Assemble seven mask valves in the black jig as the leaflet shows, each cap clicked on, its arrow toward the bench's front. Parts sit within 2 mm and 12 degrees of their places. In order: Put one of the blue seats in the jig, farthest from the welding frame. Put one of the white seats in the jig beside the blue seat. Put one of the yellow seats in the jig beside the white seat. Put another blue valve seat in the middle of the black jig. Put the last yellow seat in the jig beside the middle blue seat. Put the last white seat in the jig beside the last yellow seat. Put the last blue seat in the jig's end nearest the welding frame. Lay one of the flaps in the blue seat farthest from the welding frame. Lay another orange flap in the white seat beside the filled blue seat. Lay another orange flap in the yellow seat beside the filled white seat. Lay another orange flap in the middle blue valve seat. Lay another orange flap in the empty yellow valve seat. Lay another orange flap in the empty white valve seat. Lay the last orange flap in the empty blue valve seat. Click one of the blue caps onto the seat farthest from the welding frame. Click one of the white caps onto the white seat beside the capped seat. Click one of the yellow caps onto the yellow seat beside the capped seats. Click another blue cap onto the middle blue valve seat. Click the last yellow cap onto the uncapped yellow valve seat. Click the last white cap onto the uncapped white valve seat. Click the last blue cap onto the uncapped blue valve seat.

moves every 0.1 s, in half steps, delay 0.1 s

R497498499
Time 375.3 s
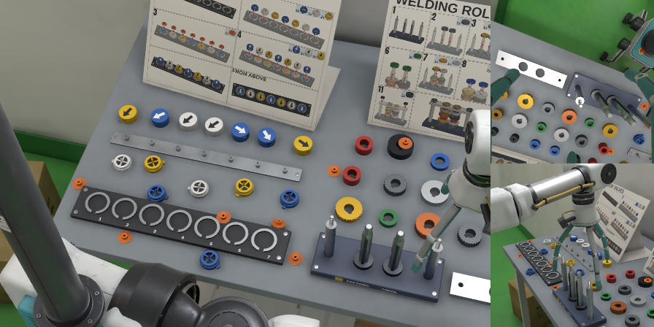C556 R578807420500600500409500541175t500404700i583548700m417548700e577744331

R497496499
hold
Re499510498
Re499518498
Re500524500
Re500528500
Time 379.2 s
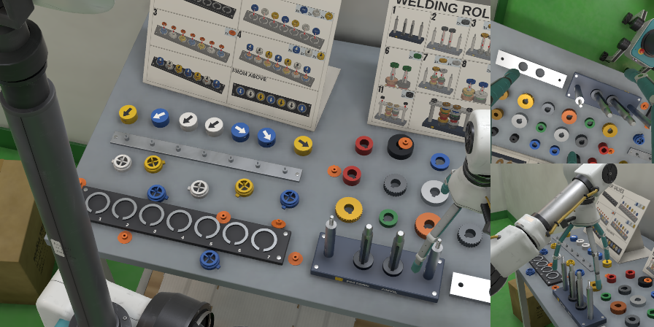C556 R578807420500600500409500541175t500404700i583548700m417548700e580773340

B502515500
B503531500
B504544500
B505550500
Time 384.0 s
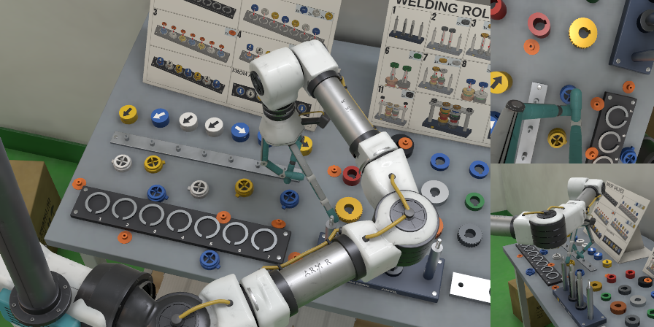C556 R507845474508599487448493415117t500507686i644570655m525491676e549780410

R507518484t500480507i420467546m468515514
R506500483t500483504i424469545m473513509
R504482483t500498500i416464546m497501500
R502472488t500522492i400454542m526485487
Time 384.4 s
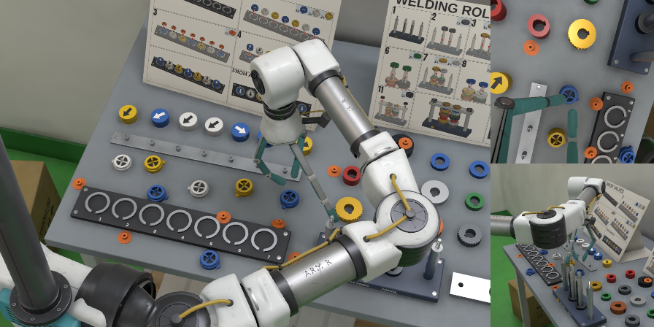C556 R507843473508599486448493415116t500479698i640569661m486509697e549780409

R497468497t500539483i383446533m545473473
R494468507t500529486i386447524m535480478e527494433
R496466506t500515493i408456509m513487491
R501444497t500464513i493497498m453522522
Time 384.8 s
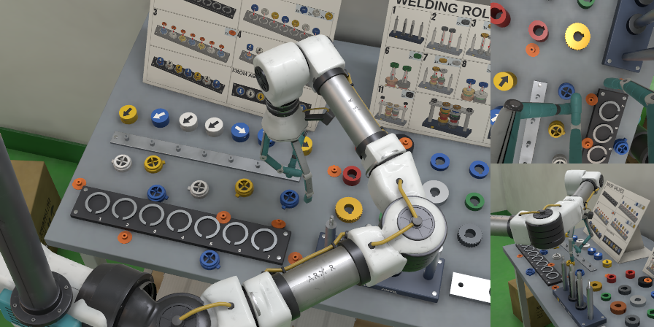C556 R507837473505600492446496416035t500507686i533518701m525492676e551778405

R498454494t500464513
Rt500471509m457521518
Rt500492502i503501501
hold
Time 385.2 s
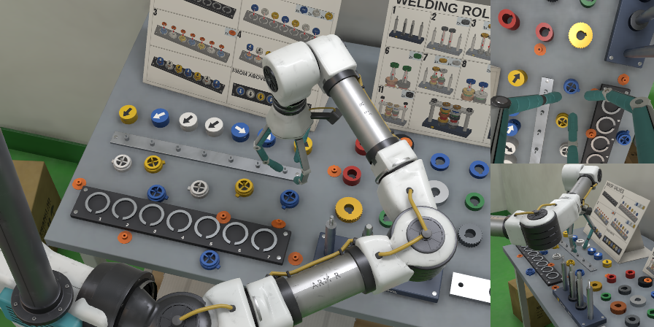C556 R507830473501600500444500417040t500473699i525515699m480512698e553775400

R496496500
hold
R496502500
R497510499
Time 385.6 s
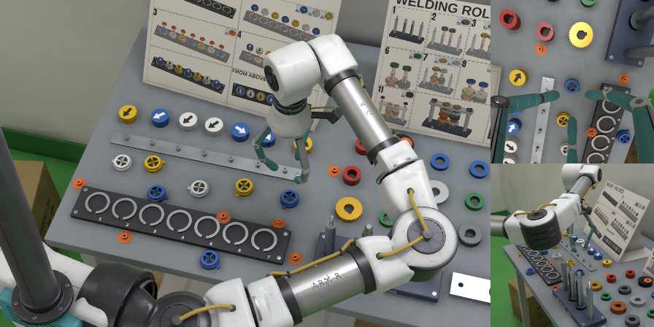C556 R507830473500600500444500417046t500471699i526515700m475514700e553775400

R497532499
R498560501
R498582501
R498592501
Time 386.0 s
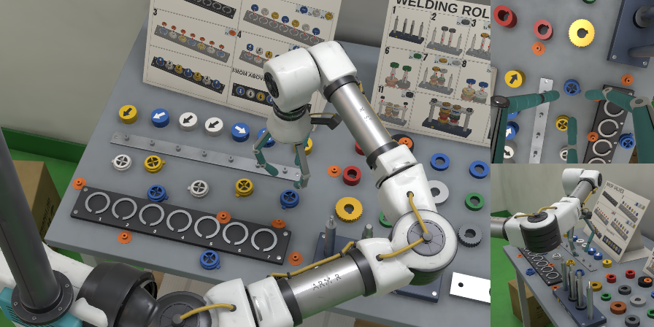C556 R507834473500600500444500417046t500471699i526515700m475514700e553777399

R498580501
R497558499
R497532499
hold
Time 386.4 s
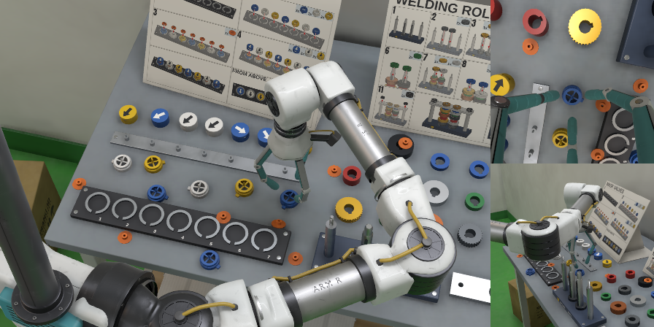C556 R507848473500600500444500417046t500471699i526514700m475514700e554783399

hold
hold
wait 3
R494496500
hold
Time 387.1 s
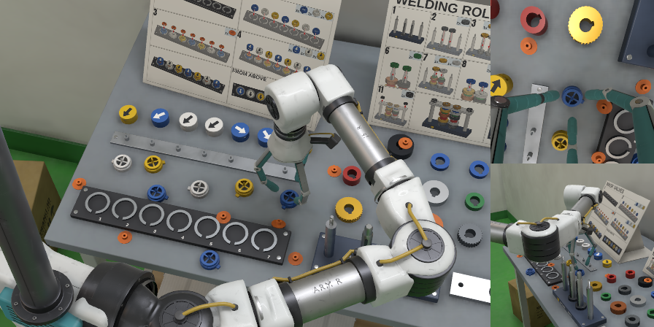C556 R507850473500600500444500417046t500471699i526514700m475514700e554784398

hold
hold
hold
R497516497
R497532497
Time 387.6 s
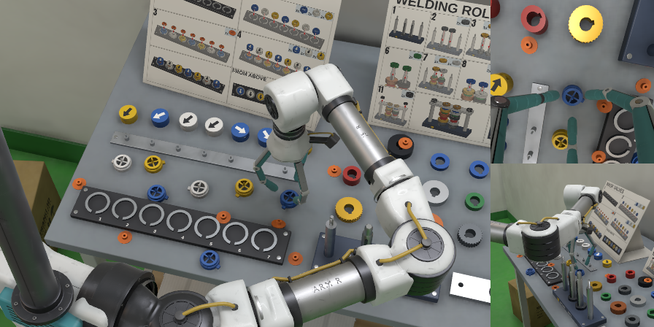C556 R507850473500600500444500417046t500471699i526514700m475514700e554784399

R497542497
R497542499
R498540501
R497540499
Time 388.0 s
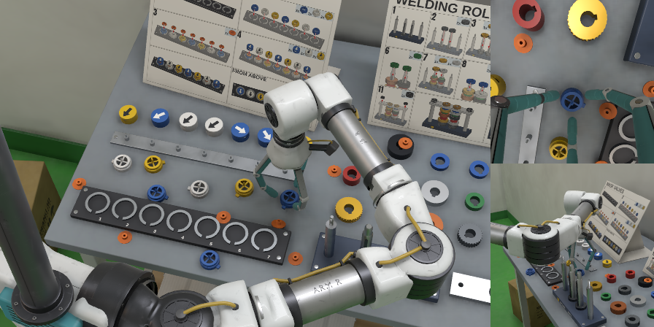C556 R507856473500600500444500417046t500471699i526514700m475514700e553786398

R497530499
hold
hold
Rm498501500
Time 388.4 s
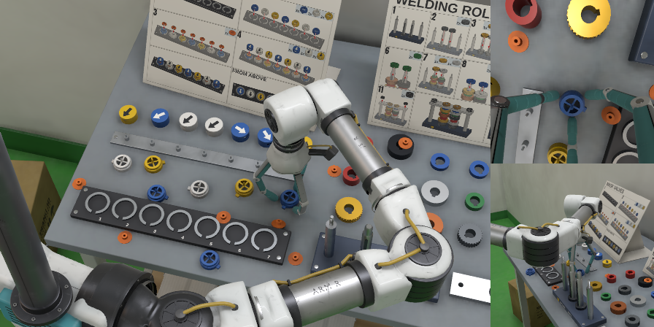C556 R507859473500600500444500417045t500470699i526514699m476514699e553788398

Ri500501501m498501501
hold
R499504498
R499490498
R499484498m497501502
hold
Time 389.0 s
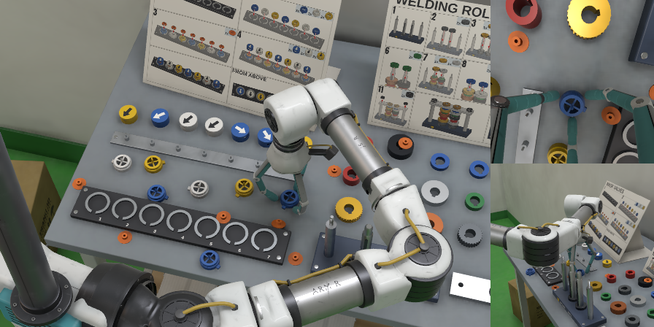C556 R507859473500600500444500417045t500470699i525514699m475514699e553788398

Rm501500500
hold
R497498499
Rt500505500i495497499m505497499e502494495
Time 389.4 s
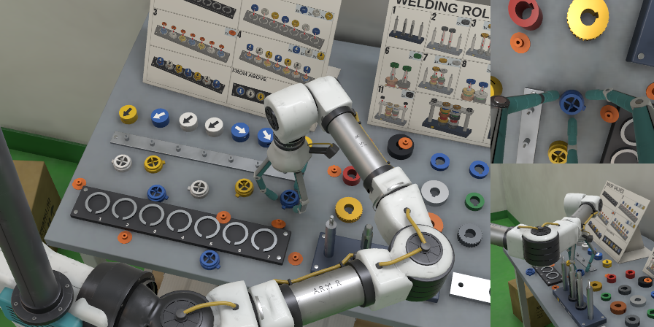C556 R507858473500600500444500417047t500470699i526515700m474515700e553788398

hold
Rt500505500i495497500m505497500
Rt500505500i496498500m504497500
Rt500505500i496498500m504497500
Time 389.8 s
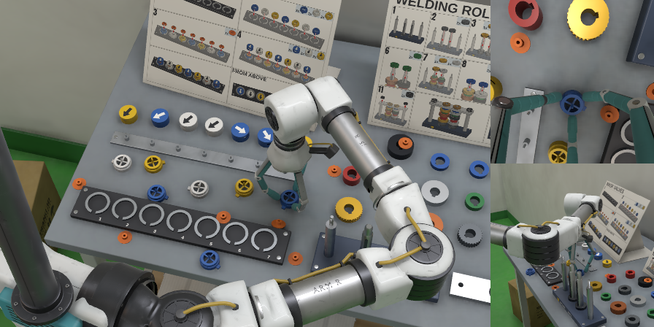C556 R507858473500600500444500417035t500476700i521512700m479512700e554787398

Rt500502499i497498499m503498499
Rt500505498i492495497m508495497
Rt500506498i491495497m509495497
Rt500507499
hold
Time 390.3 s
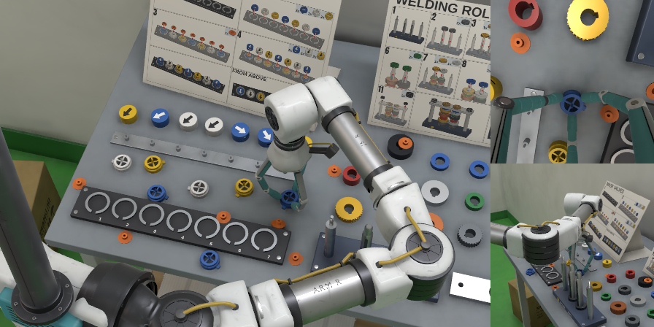C556 R507858473500600500444500417031t500478699i518511699m481511699e554787398

hold
Rt500506498i493495498
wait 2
R497488499
R496474500
R485450500
R468432500500498500500
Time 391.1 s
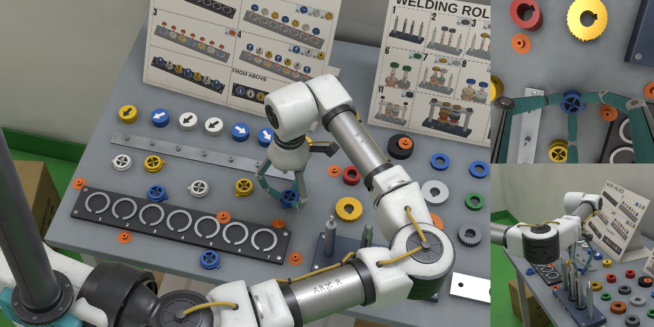C556 R507856473500600500444500417030t500478699i519511699m482511699e554786398

R426430499500494500500
R387440498500490500500
R353460498500486500500
R338478498500486500500e451490597
